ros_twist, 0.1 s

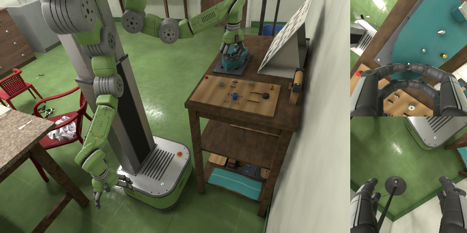R 175 -430 690, 0 0 -100, 60 80 0, 126, tips 18 -74 147, 18 74 147, -18 74 147, -18 -74 147. L 428 347 925, 0 0 -100, 76 65 0, 5, tips 19 10 131, 18 -11 130, -18 -6 129, -18 6 129. Base. Camera 692 -651 1483, -42 61 -67, 88 45 -14

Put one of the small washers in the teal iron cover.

right_twist: {linear: {x: 0.000, y: 0.000, z: 0.000}, angular: {x: 0.00, y: 0.00, z: 0.00}}
right_gripper: {position: 0.126}
right_thumb: {thumb_x: 0.000, thumb_y: 0.000, thumb_z: 0.000}
right_index: {index_x: 0.000, index_y: 0.000, index_z: 0.000}
right_middle: {middle_x: 0.000, middle_y: 0.000, middle_z: 0.000}
right_ring: {ring_x: 0.000, ring_y: 0.000, ring_z: 0.000}
left_twist: {linear: {x: 0.001, y: -0.004, z: -0.023}, angular: {x: 0.00, y: 0.00, z: 0.00}}
left_gripper: {position: 0.000}
left_thumb: {thumb_x: 0.000, thumb_y: 0.000, thumb_z: 0.000}
left_index: {index_x: 0.000, index_y: 0.000, index_z: 0.000}
left_middle: {middle_x: 0.000, middle_y: 0.000, middle_z: 0.000}
left_ring: {ring_x: 0.000, ring_y: 0.000, ring_z: 0.000}
cmd_vel: {linear: {x: 0.000, y: 0.000}, angular: {z: 0.00}}
